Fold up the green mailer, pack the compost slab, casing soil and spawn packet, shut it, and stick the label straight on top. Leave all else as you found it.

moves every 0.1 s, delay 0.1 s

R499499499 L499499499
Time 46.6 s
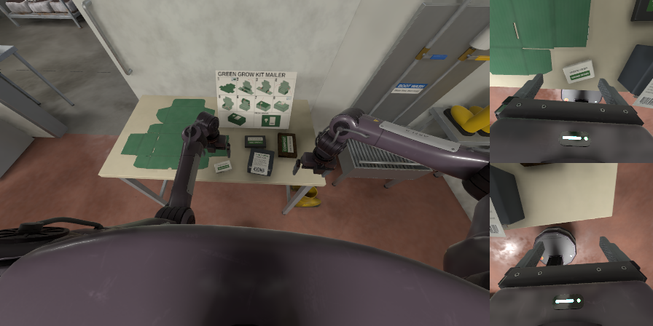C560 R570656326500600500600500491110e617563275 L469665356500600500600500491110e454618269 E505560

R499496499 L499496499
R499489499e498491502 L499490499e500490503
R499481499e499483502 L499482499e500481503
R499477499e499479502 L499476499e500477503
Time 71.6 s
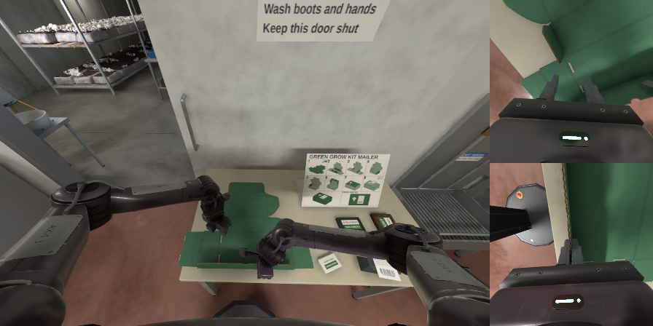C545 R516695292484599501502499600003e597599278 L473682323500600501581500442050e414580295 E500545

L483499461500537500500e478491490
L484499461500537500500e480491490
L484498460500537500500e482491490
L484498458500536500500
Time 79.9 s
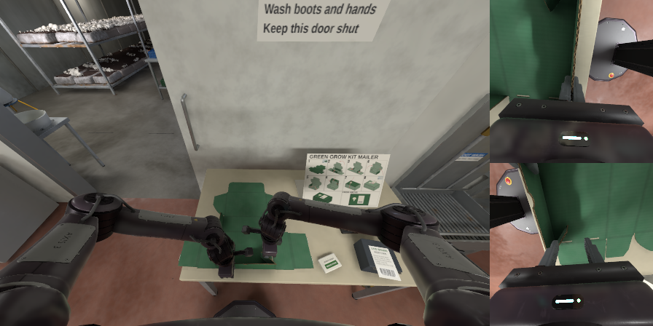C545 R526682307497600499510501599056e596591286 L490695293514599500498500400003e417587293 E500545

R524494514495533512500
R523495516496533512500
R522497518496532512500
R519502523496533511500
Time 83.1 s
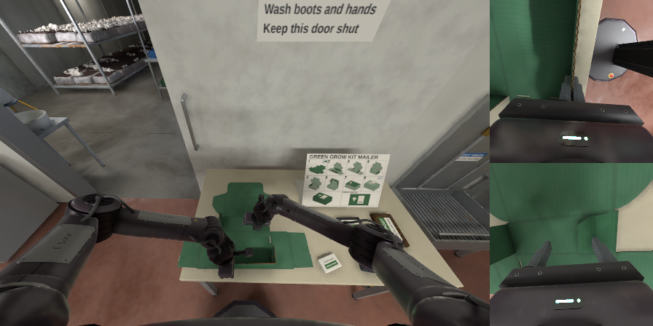C545 R512700340484596521599517498081e581605282 L490696293514599500499501400003e416588292 E500545

R516478500500500497460e511490505
R525481507498500495460
R532491513495500493460
R534495516494500493500
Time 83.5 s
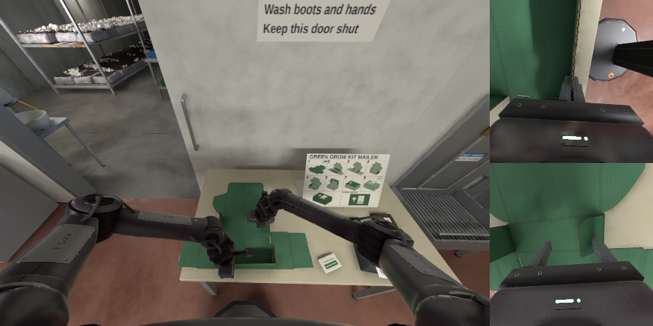C545 R519694341488597520599512498080e585602283 L490696293514599500499501400003e416588292 E500545

R533495516495499493460
R528496513496499494464
R521497509497500496500
R512498504498500497500
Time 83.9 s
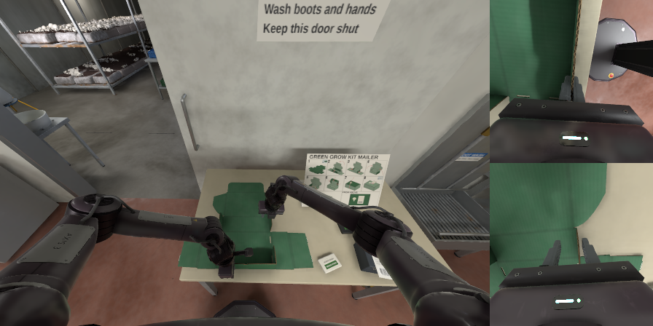C545 R533692348498599512600502499040e583598287 L490696293514599500499500400003e416588292 E500545

R504498501
hold
hold
hold
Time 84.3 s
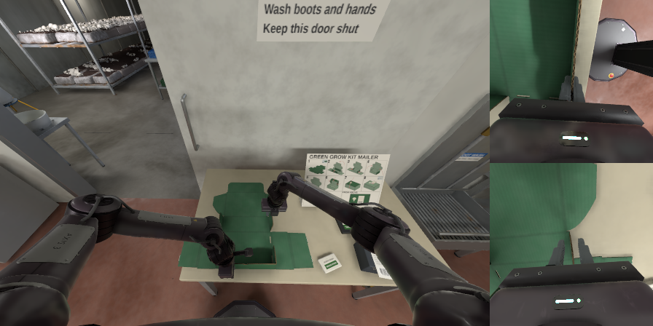C545 R536692349500599510600500499026e582597288 L490696293514599500499500400003e416588292 E500545

hold
hold
hold
R499499499 L501500499
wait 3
R500499498500500500496
hold
hold
R500499499
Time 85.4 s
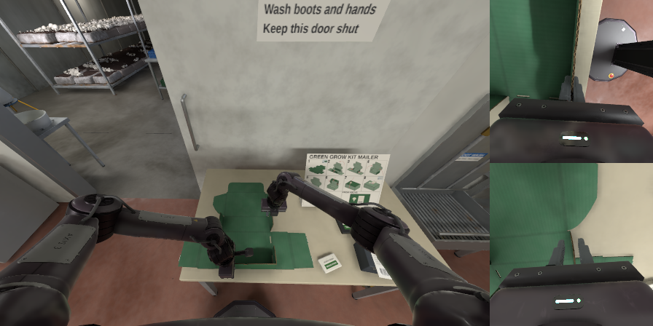C545 R535692349500599510600500499026e582597288 L490696293514599500499500400003e416588292 E500545

hold
R500499499500500500496
hold
R500499499501500500496
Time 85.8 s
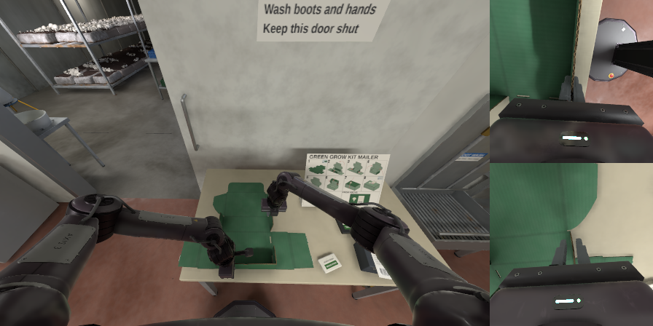C545 R536692349500599510600500499018e582597288 L490696293514599500499500400003e416588292 E500545

hold
R500499498500500500496
hold
R500499499500500500497
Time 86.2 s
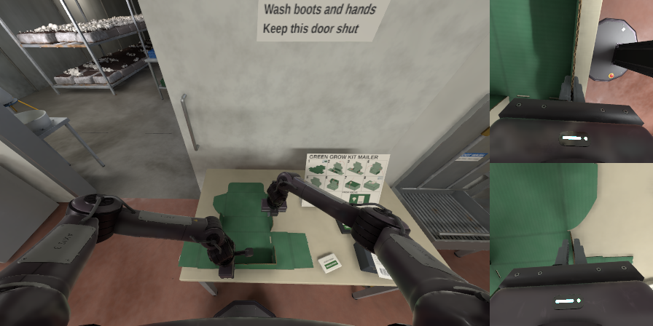C545 R535692349500599511600500499010e582597288 L490696293514599500499500400003e416588292 E500545

hold
R500499499500500500497
hold
hold
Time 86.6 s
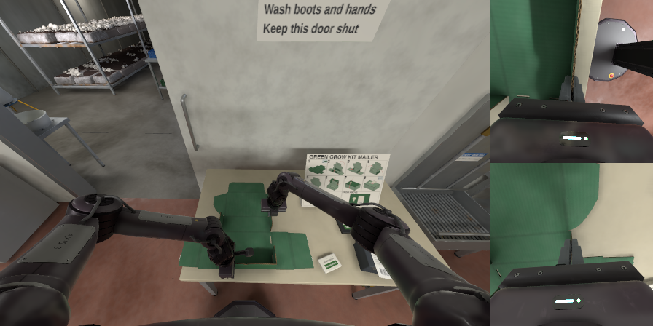C545 R535692349500599510600500499002e582597288 L491696293514599500499501400003e416588292 E500545

R500498498501500500500
R500496496502500500500
R500492491505500500505
R499488484507500500500
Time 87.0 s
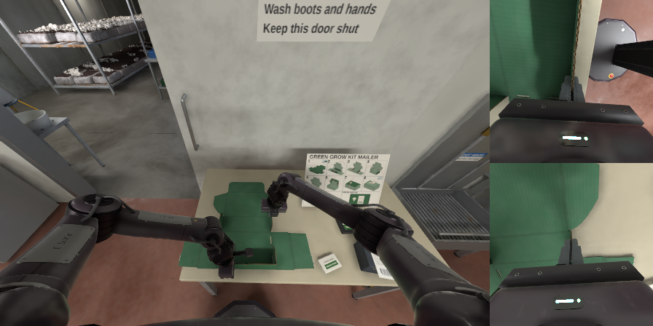C545 R535691348500599513600500498002e584598287 L490696293514599500498500400003e416588292 E500545

R499487476509499500500
R497489468510498501500e529499482
R497492464510498501505
R496497462511498501500
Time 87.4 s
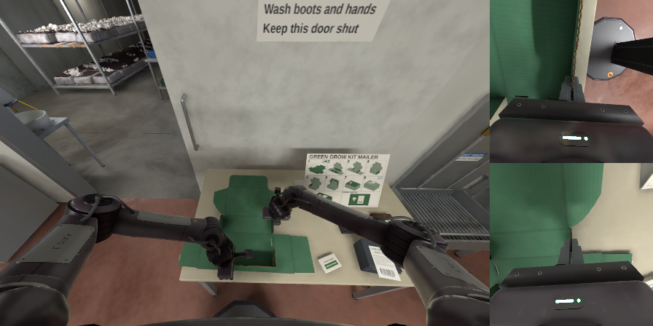C545 R536686339502595530600499498003e596598280 L490696292514599499496499400003e416588292 E500545

R495504462511498501500
R495509462510498501500
R496516464508497500505
R496521471506497500500e503495501
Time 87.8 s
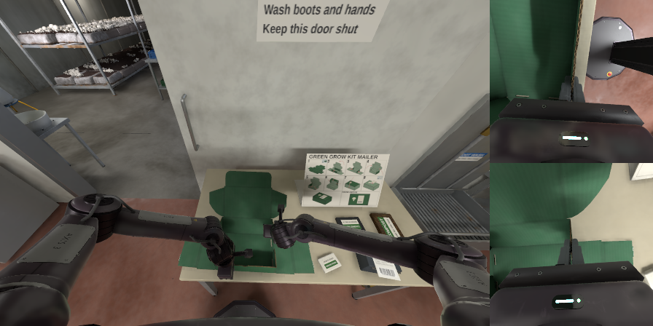C545 R535685327502587549600500496003e607596272 L490696292514599498496498400003e416588293 E500545

R497521480505497501500
R498518488504497500500
R500512492502498500500
hold
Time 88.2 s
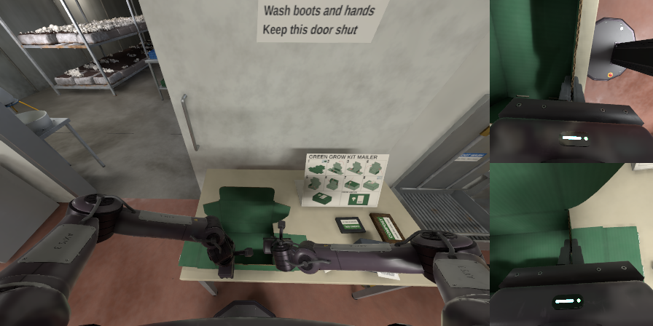C545 R535691319501582557600500498003e607594273 L490696293514599499498499400003e416588293 E500545

hold
hold
R500505499499500500504 L501499501501499500540
R500507499 L501499501501499500540
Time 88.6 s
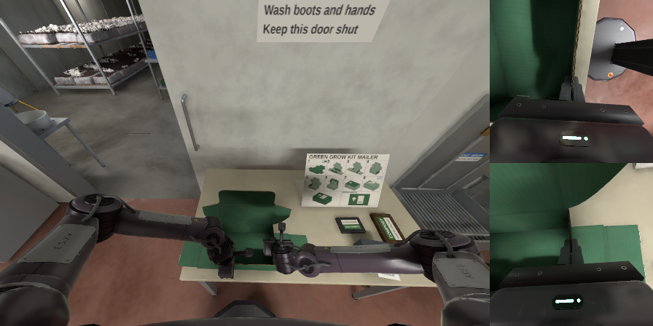C545 R535692319501582557600500499003e607594273 L490696293514599499497500400003e416588293 E500545

R500508499 L501496500501499499540
R500508500 L500489499501497500540
L497474498502491502540e495490503
L494461497503484504528e494487504
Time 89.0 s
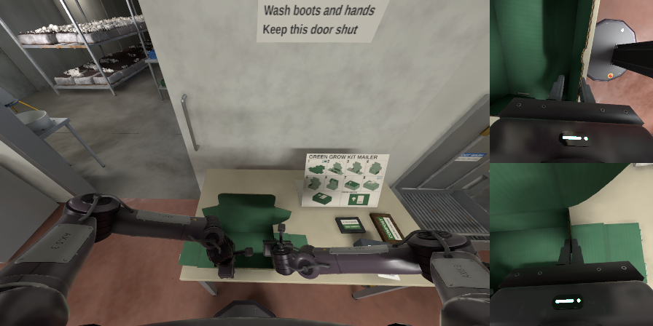C545 R535693318501582557600500498003e606595274 L490692293513599501501501400035e415587293 E500545

L491464500505478503500e489491499
R501505501 L489476504506473500500e485496494
L486489507506470496500e480499488
L485496509507468494493
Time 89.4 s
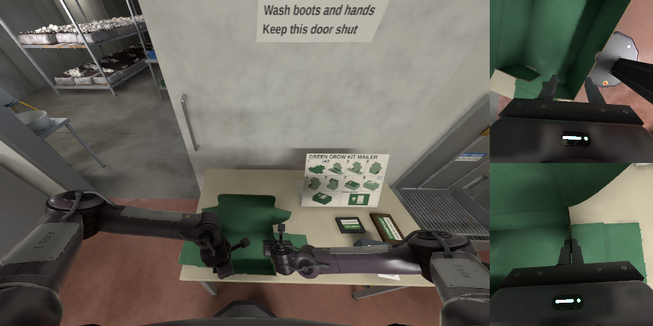C545 R535693318501582557600500498002e606595274 L486679294509599513536508407056e410583293 E500545

L484499510507467493493
L484500510507467493500
L485500511508466493500e485504484
L486501511508467494497
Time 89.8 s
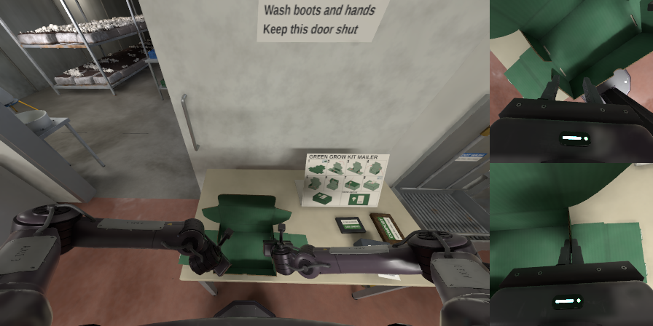C545 R535693318501582557600500498002e607595274 L479679299509596528577511438047e401585285 E500545

L486503510507468493500
L488508509507469493500e494507489
L493520508509475492500e503501502
L498530506510481492500e512500513
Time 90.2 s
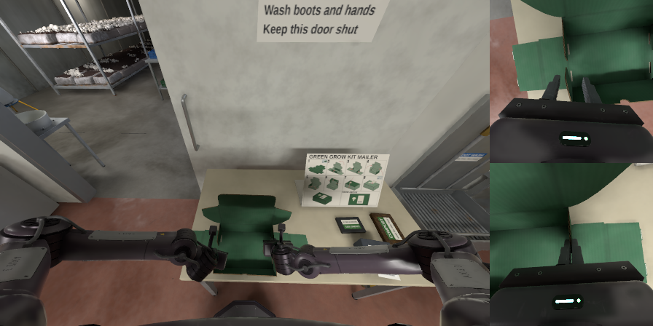C545 R535693318501582557600500498002e607595274 L474682303502591542598506482044e397588279 E500545

L498533507508488494500
L500534508504495497500
L501528510
L501519511
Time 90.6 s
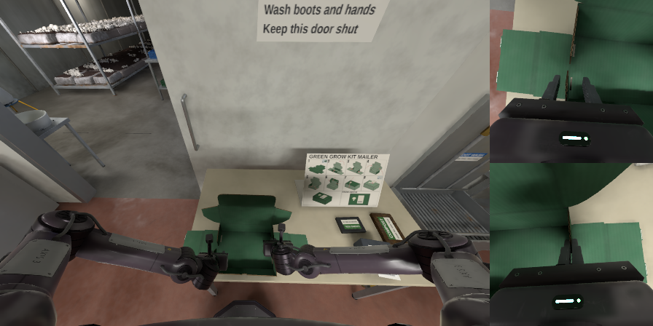C545 R535692318501582557600500498002e607595274 L473696307501587550600500498044e403589283 E500545

L500511512
L501507515e506501504
L500507516
L500507516
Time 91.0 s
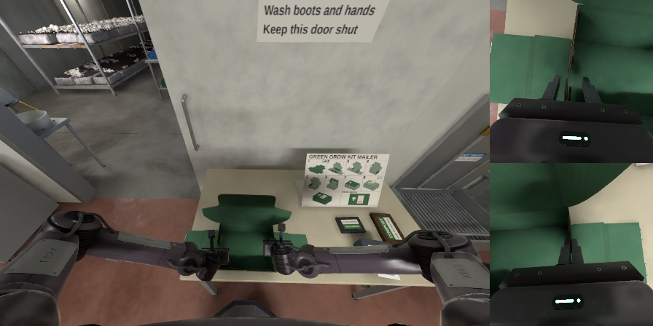C545 R535693319501582557600500498002e607595274 L474700313502587549600500497044e406592285 E500545

L500507511501500500493
hold
L499504499
hold
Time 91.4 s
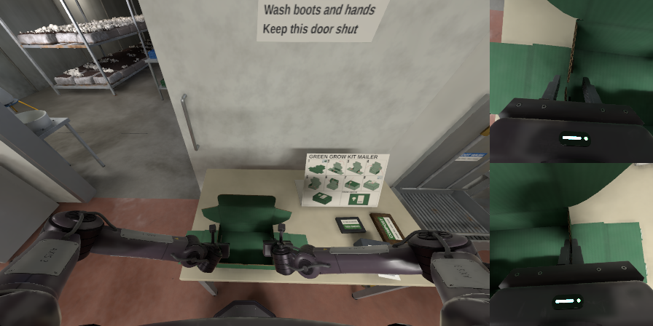C545 R535693318501582557600500498002e607595274 L474701317502587549600499497044e407592285 E500545

hold
L499504498502501500493
hold
L499504497501500501493
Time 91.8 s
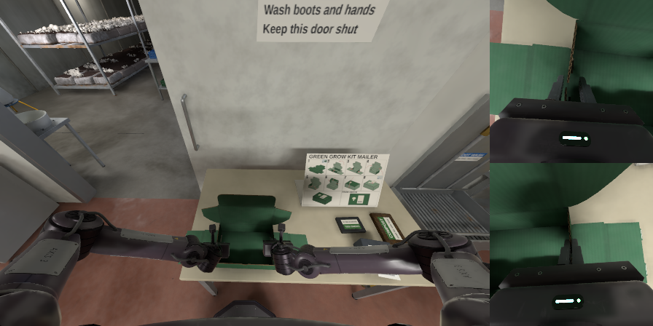C545 R535693318501582557600500498002e606595274 L474701317502587549600499497030e407592285 E500545

hold
L500503498502500500493
L500503498
L499504498502501500494
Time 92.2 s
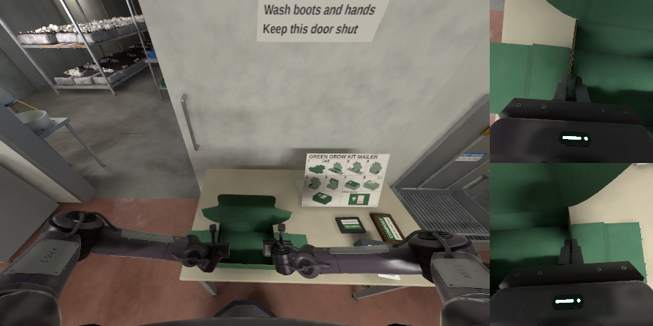C545 R535693318501582557600500498002e606595274 L474701317501587549600500498016e407592285 E500545

hold
L498504498502501500497
hold
L498505497501500500497
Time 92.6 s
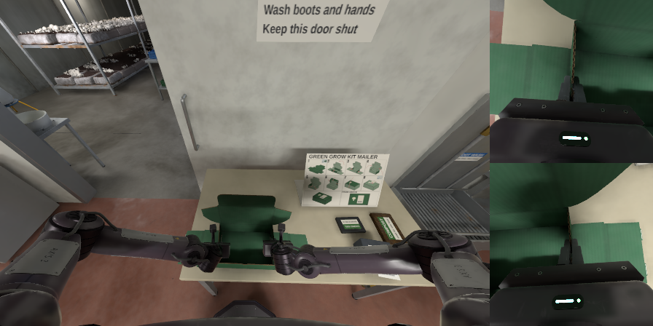C545 R535693318501582557600500498002e606595274 L474700317502587549600500497005e407592285 E500545

hold
hold
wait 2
R500500500500500500500 L500504497502500500504
hold
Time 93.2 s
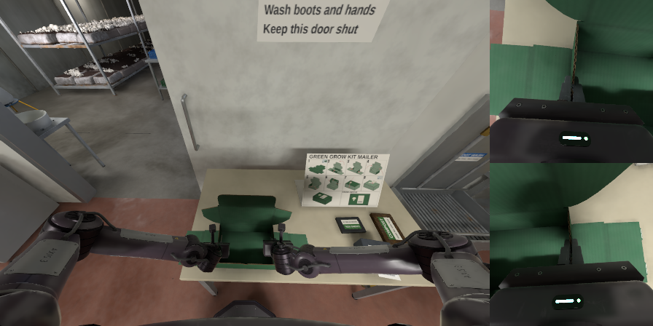C545 R535693318501583556600500498002e607595274 L473701317502587549600500497003e407592285 E500545

R500500500
hold
R500500500500500500512 L501504497501500500490
hold
hold
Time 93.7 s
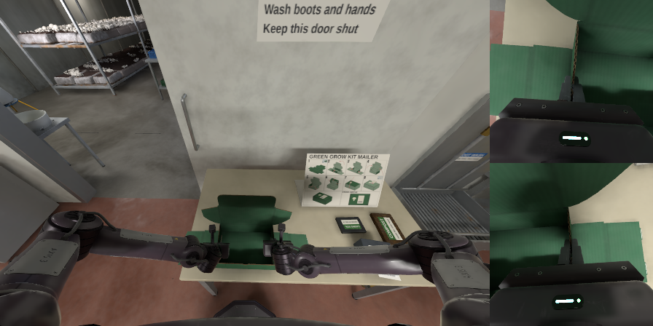C545 R535693318501583556600500498002e607595273 L473701317502587549600500497003e406592284 E500545

hold
R500495499499499502500
R501484500496498506500
R508477499493498511500
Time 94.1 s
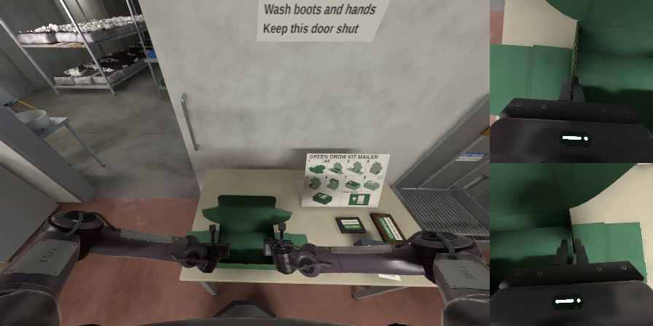C545 R535691318498584555600502499014e608595272 L474701317502587549600500497003e407592284 E500545

R524478495491498515500
R539485490489498518500
R550493486489497519500 L500504498502500500500
R556499485489497519500
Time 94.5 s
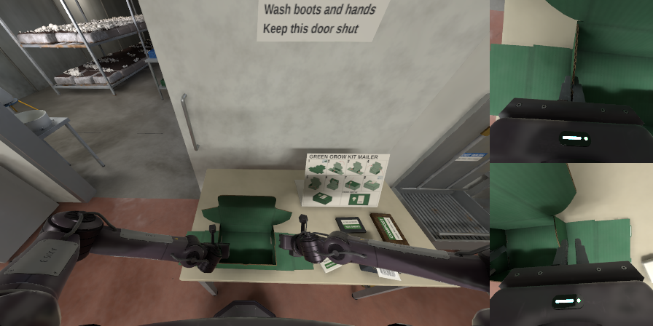C545 R547683316477588542597526500014e622583261 L473701317502587549600500497003e406592284 E500545

R558501486489497519500
R556503487490498518500 L500504498502500499500
R556507491494498517500 L499503498502500497500
R546514495498499514500e500500500 L499503498501500493500
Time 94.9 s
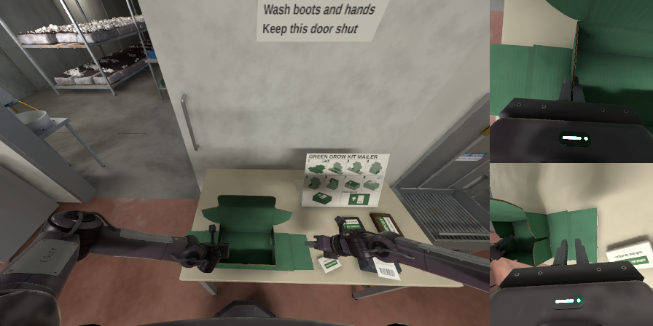C545 R572684310452583528586551497014e630570247 L473701317502587549600499497003e406592284 E500545

R523526498500500510500 L499504498501500489500
R498528500501500505500 L499503498501500488500
R480512499500500502500 L498503498501500491500
R476493500 L499503498502500495500
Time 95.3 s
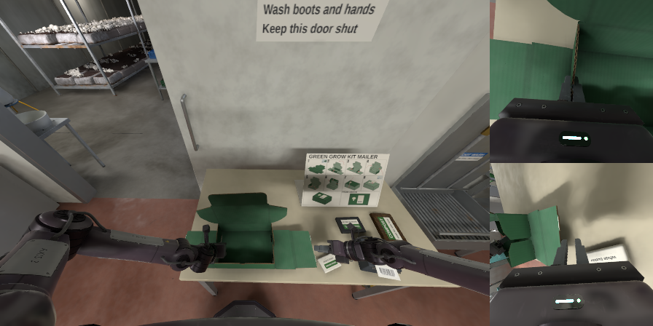C545 R580694309441576528579562498014e628574250 L473701317514586548599485497003e402589283 E500545

R484484499
R490481499 L500504498502500500500e501506497
R490481500 L500504498502500503500e503509496
R487483500500499500516 L500504498502500506500e506510498
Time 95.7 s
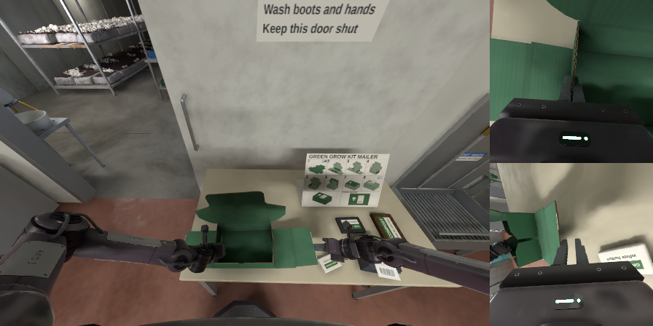C545 R574687309441576528579562497014e629572248 L473700317515586548599484497003e401589282 E500545

R485487500 L501504498502500508500
R484490500500500500540 L501504498502500508500
R481491500500500500540 L501504498502500507500
R478491499500500500540 L500504498502500506500
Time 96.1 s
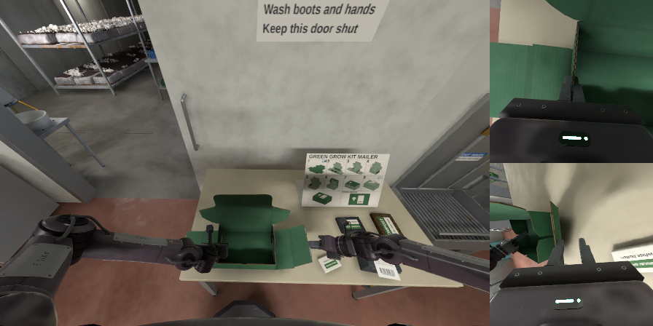C545 R568682310441576528579562498037e630570247 L473701317505587549600496497003e403592282 E500545

R474491499500500500536
R471490500500500498500
R467490500500500495500
R465492500500500494500
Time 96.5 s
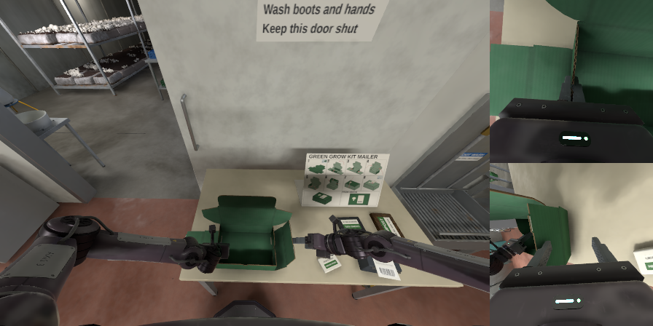C545 R556678310443577528580560497080e630570248 L473701317502587549600500497003e404593282 E500545

R463496500500500496500e493510517
R464501500
R466507500
R469512500500500499488
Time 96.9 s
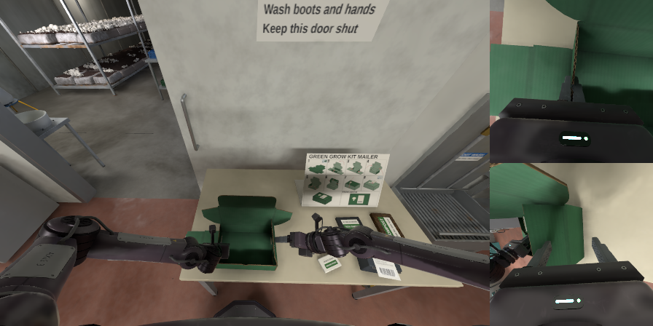C545 R541677310447580528583556497080e627575255 L473700317502587549600500497003e405593282 E500545

R471514500500500496500
R475513500500500493480
R484511499500499491500
R493509499500499489500
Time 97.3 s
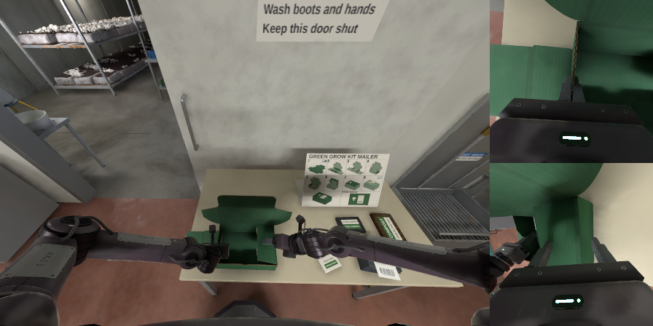C545 R530683311452584527586550497070e621583262 L473701317502587549600500497003e405593282 E500545

R497509499500500488500
R497509499500500488500
R498509499499500487500e484508518
R499509500499500487500e482507519
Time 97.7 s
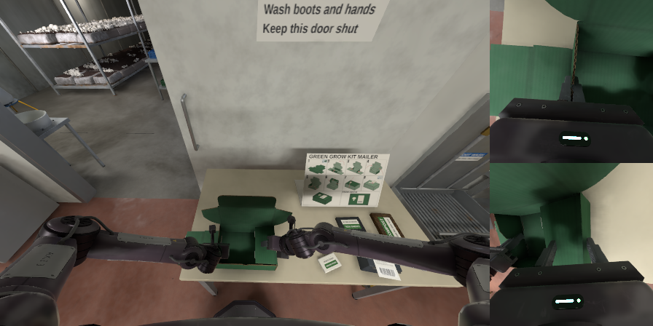C545 R529687311468591527594534498060e616587268 L473701317502587549600500497003e405593282 E500545

R500509500500500487500
R501510500500500486500
R501514499499500484500
R502514499499500485500
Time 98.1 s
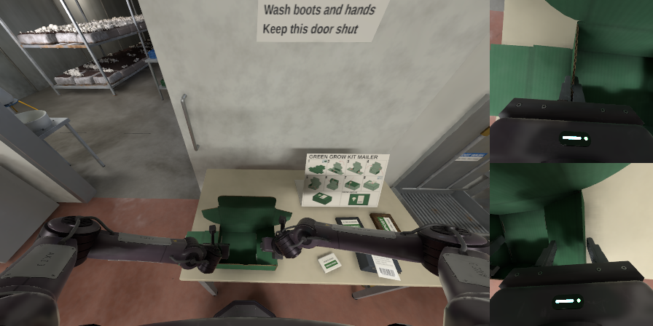C545 R529691311487596526599514497060e608591275 L473701316502587549600500497003e405593282 E500545

R501508499
hold
R501500499500501499500
hold
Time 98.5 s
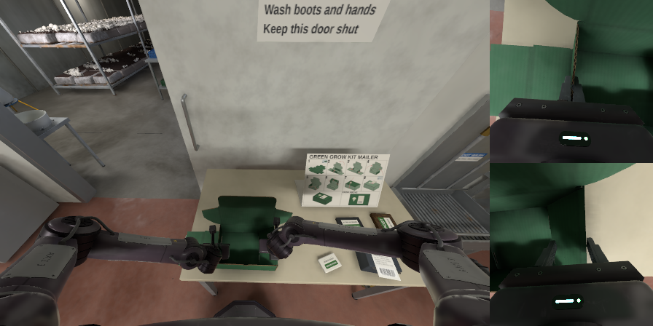C545 R530694311497597526600504497060e602595278 L474701316502587549600500497003e405594282 E500545

R501500500
R502502500501500499476
R505505501503500497500
R508508501505500496460
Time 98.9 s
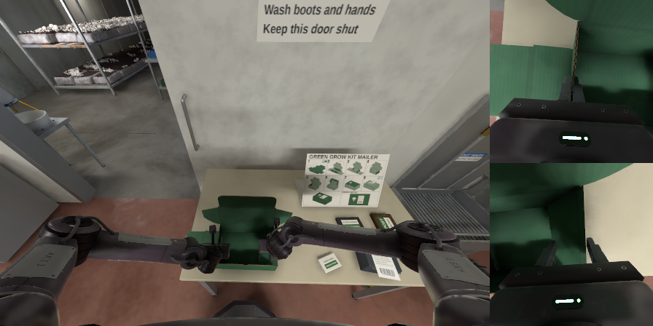C545 R530695311498596527600503497060e601595278 L474701316502587549600500497003e405594282 E500545

R509507501506500498460
R509505501506500499463
R508502500506500499500
R507501500505500499500
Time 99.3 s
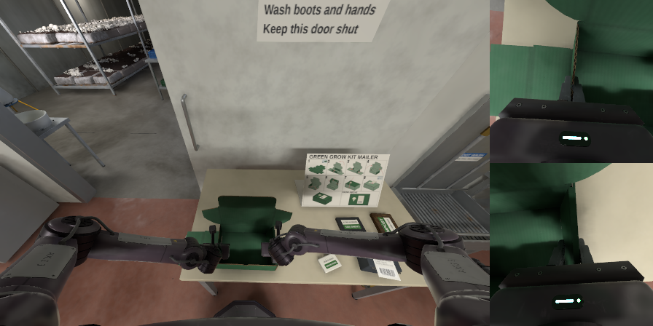C545 R533697311500594533600501497026e603595277 L474701316502587549600500497003e405594282 E500545

R506501500503500498490
R505501501501500498490
R504502500501500497490
R504508501501500497490
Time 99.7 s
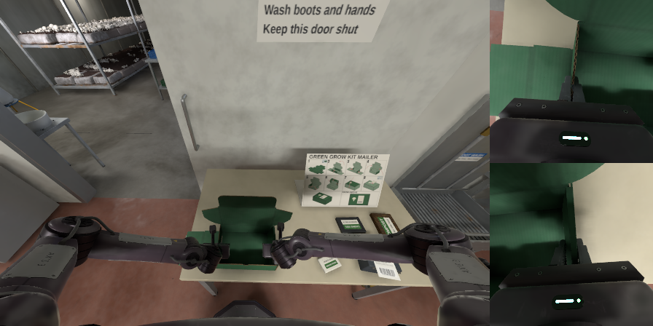C545 R534697311498593537600503497020e605594277 L474701317501587549600500497003e406594282 E500545

R504516502500500497490e491505506
R504524502500500497490
R504532502
R500501502499500500500 L500501502500500500500
